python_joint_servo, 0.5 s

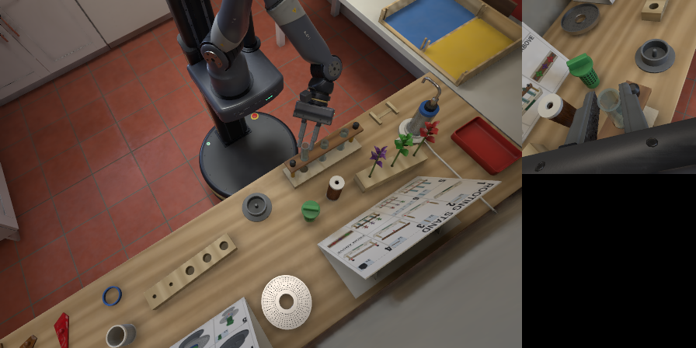R joints -31 32 110 -69 59 -46, 471 40 997, 49 -64 -59, -80 -61 0, 25. Torso joints 531. Base. Camera 820 -246 1815, -39 14 -91, 53 84 -10
arm.servo_j([-0.543, 0.552, 1.916, -1.213, 1.025, -0.806])
arm.gripper.move(0.025)
torso.move(0.531)
base.move(0.000, 0.000, 0.000)

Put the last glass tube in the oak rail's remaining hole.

arm.servo_j([-0.542, 0.698, 1.927, -1.309, 0.973, -0.629])
arm.gripper.move(0.020)
